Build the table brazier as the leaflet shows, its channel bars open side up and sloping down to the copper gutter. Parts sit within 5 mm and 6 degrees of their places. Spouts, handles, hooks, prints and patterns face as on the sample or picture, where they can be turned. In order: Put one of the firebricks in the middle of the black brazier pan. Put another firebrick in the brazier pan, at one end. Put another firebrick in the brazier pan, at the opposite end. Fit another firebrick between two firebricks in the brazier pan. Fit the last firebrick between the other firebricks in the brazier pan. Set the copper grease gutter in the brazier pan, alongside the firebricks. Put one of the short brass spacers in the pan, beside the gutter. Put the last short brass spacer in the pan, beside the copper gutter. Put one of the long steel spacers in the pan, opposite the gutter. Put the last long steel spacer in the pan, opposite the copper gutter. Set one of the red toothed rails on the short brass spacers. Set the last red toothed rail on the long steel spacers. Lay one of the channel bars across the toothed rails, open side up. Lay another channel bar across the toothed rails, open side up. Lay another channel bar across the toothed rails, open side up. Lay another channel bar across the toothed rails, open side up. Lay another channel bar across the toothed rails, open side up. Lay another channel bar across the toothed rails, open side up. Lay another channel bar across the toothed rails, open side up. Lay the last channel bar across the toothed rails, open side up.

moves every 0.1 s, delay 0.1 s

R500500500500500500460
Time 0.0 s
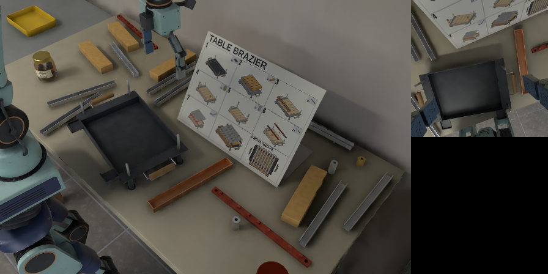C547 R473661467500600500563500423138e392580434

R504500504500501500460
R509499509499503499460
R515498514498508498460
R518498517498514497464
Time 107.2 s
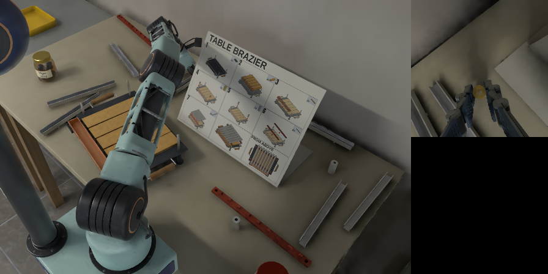C547 R496728537546587518535500406020e473647440

R449484506500497500500
R446488506500497500500
R446490506500497500500
R447490505500496500500
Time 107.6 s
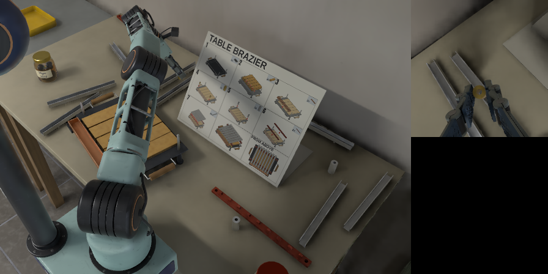C547 R475720540546587519539500408020e461646442

R446489503500496500500
R447489498500497500500
R447490493500497500500
R448488486500496500500
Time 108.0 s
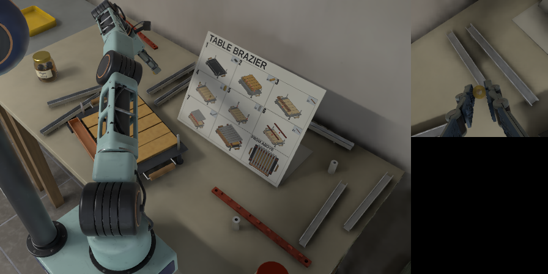C547 R455716542545587521543500410020e445650442

R451488480500496500500e493477494
R454487473500496500500
R459488468500497500500
R463489463499497501500
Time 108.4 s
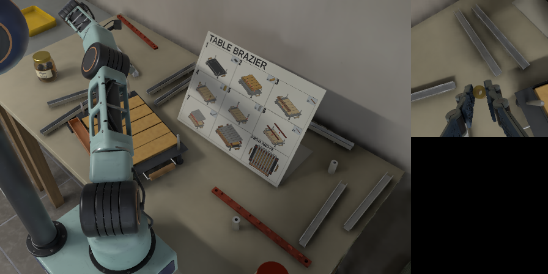C547 R430711533544586525549500413020e441640439

R466489458499497501500
R470489455499497500500e504469486
R473490453499497500500e505472486
R474490453499497500500
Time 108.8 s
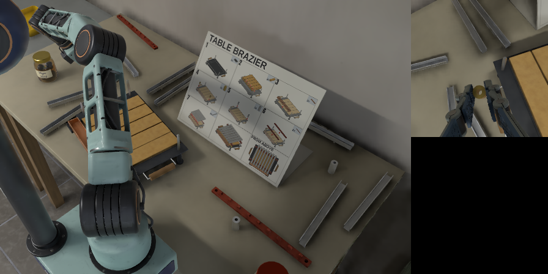C547 R414706516542586528554501416020e442625433

R475490453499497500500
R475492455499498500500
R478495461499499500500e495487489
R483501472
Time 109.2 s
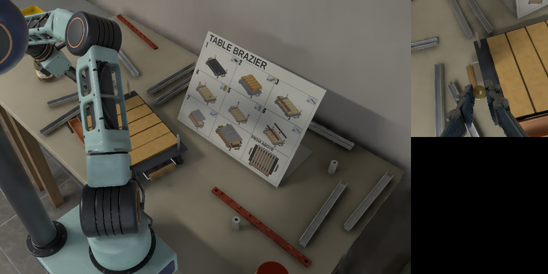C547 R403702496541586530558501418020e441613426

R490506482
R496506492499500500500
hold
hold
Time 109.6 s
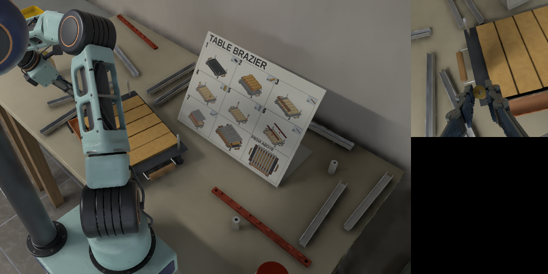C547 R398703487541586529558500419020e439612424

hold
R500501501
R501503501
R501505501
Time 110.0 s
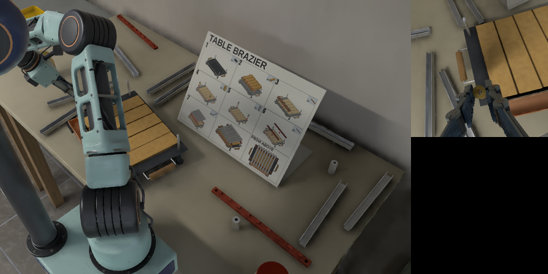C547 R398703487541586529558500419020e439612424

R501505501
R501505500
R500505500
R500505500
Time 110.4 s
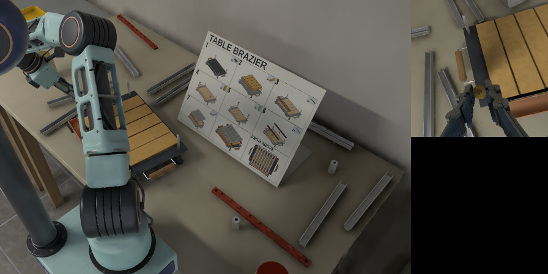C547 R398706487541586529558500419020e439613425

R500505500
R500504500
R500502500
hold
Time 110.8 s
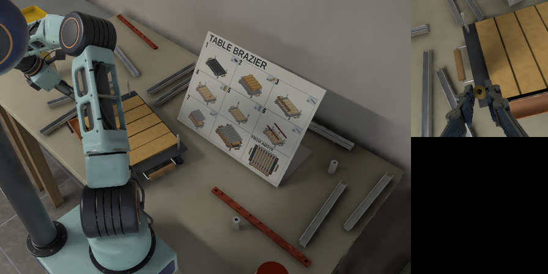C547 R398708488541586529558500419020e439613425

hold
R500507500
R500515500
R500521500
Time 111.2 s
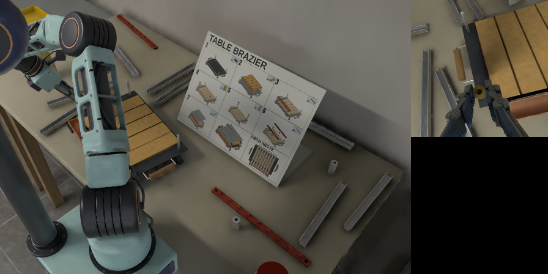C547 R398709487541586529558500419020e439614426

R500522500
R500518500e500509506
R500511500e501507505
R500505500
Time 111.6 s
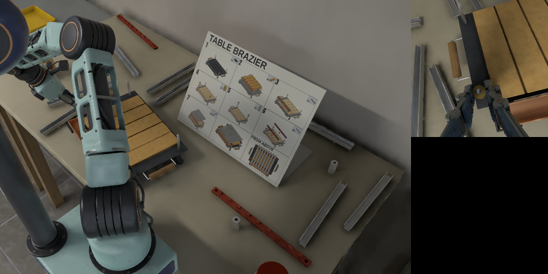C547 R398718487541586529558500419020e437618428

hold
hold
R500500500
R500500500500500500511
hold
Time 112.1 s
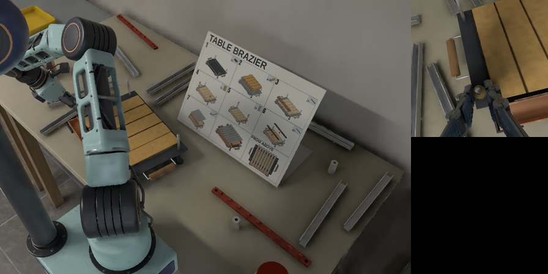C547 R398719487541586529558500419020e438619429

hold
hold
hold
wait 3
R500494500
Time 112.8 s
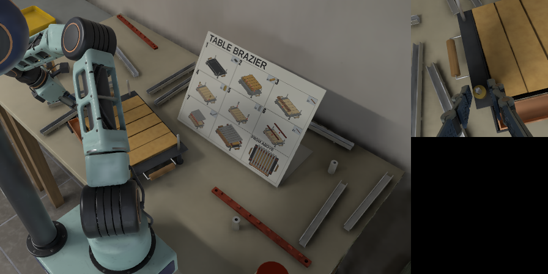C547 R398719487541586529558500419031e438619429

R500486500
R500480500
R501479500
R507481499
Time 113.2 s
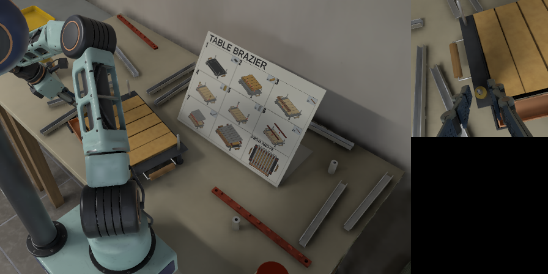C547 R398714487541586529558500419031e438616427

R515483498500500500514
R528490496500500501500
R540497493499500502500e533482490
R549501490498501502500e539482488
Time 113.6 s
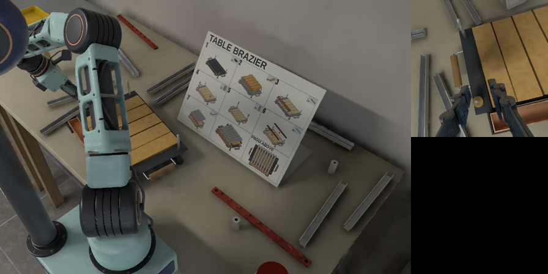C547 R405707486540587530558501419039e444610423

R551502488497501503500
R550503483496500504500
R547503477496500505500
R545503472496500504500e533480471
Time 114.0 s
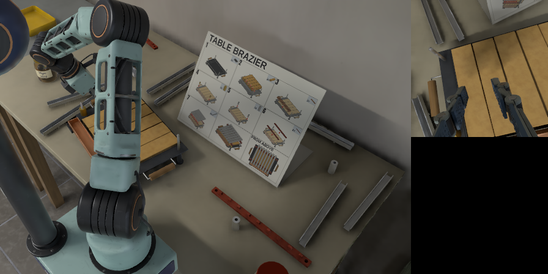C547 R426708481536589527558501419045e460601416

R543503470496500504500e529482470
R542504468496501504500e525482467
R540503467496501504500e520482465
R540503465496500505500e517483462
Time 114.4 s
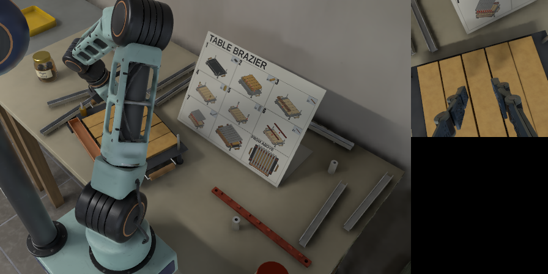C547 R445709468530593522558501419045e473592402

R539503465496500505500e513484461
R539504464496501504500e509486461
R537503464496501504500e505488462
R537503463496500504500e503489462
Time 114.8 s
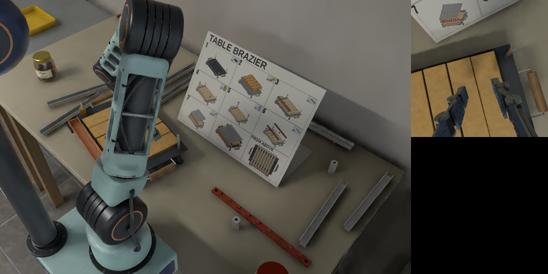C547 R462711452523596518558501419045e478584384

R537503463496500504500e501491464
R537504463496501504500e500493466
R538503462496501504500e502496467
R538503461496500505500e507498468
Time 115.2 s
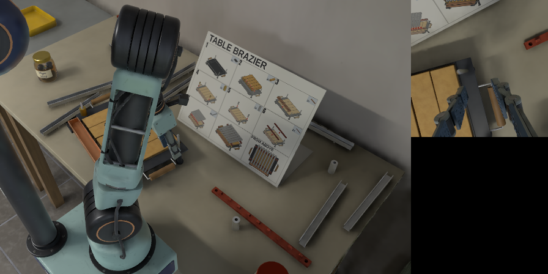C547 R478712436517598513558501419045e479580368

R538503461496500505500e514501468
R538503462496500504500e519505467
R537503462496500504500e521508467
R537503462496500504500e520510466
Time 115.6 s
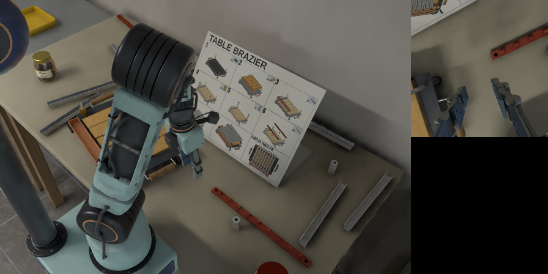C547 R494714419509599508558501419045e484581353

R538503462496501504500e519512467
R537504463496501503500e516512468
R537504463496500503500
R534506465497500502500
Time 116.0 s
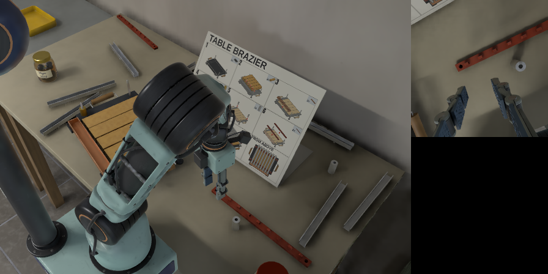C547 R510715402502600503558501419045e493586337

R530509469
R521512479
R512512489
R505508496499500500500
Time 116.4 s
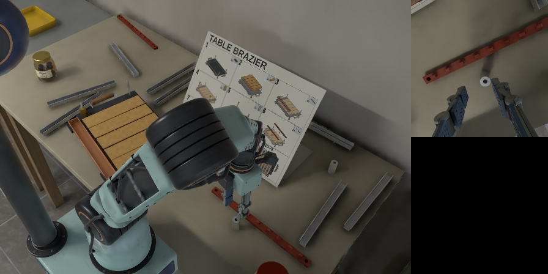C547 R522719389500600501558501419045e497591328

hold
hold
hold
R500506500e505502501
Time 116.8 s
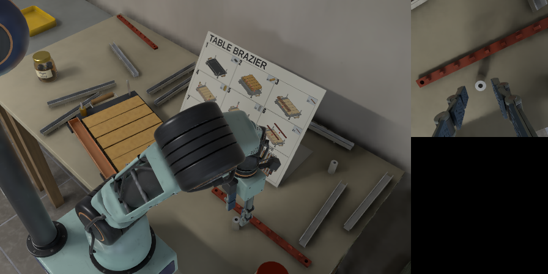C547 R523721388499600500558501419045e499592328

R500512499e510505503
R500516499e512506505
R500517499e513506507
R500514500e511505507
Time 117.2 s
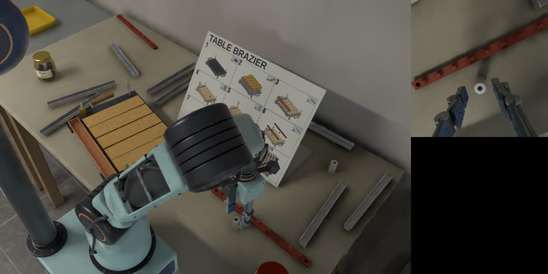C547 R523725388499600500558501419045e502593329

R500510500e507504505
R500505500500500499500e503503503
hold
hold
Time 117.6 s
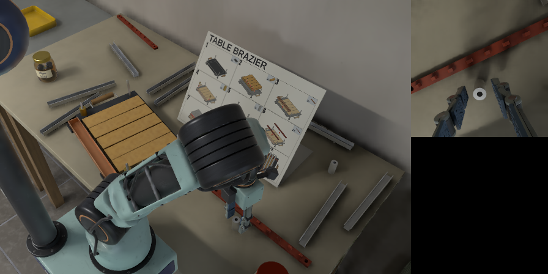C547 R523730388500600500558500419045e506595331

R500500500500500500464
hold
hold
hold
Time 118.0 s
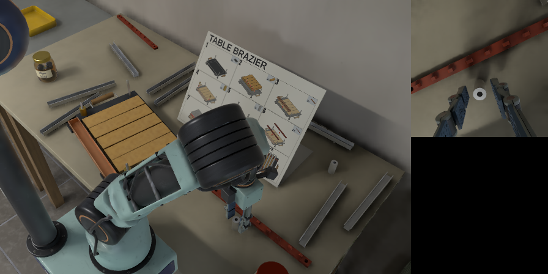C547 R523730388500600500558500419038e506595331

hold
hold
hold
hold
R500492501
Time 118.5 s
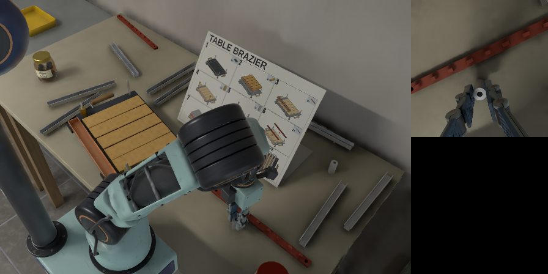C547 R523730388500600500558500419020e506595331

R499484503
R494479513
R489478526
R485481537e501495519
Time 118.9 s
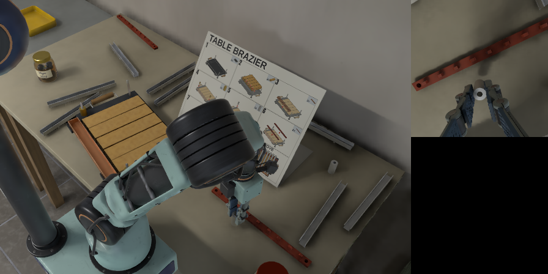C547 R522724390500600500558500419020e501592332

R482485544e507499525
R480488548e509501531
R479490548e509502533
R480491547e509503534
